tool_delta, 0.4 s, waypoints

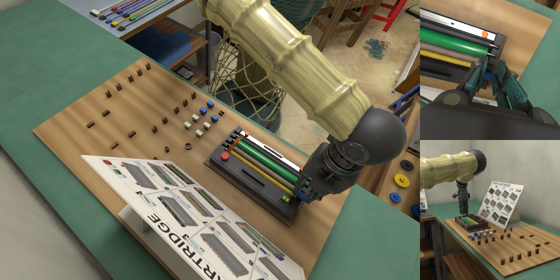R 241 500 172, 0 100 0, 77 0 -63, 21. Camera 585, 1 85 52, 100 -1 0

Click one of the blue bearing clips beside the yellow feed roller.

R501501507500500500479
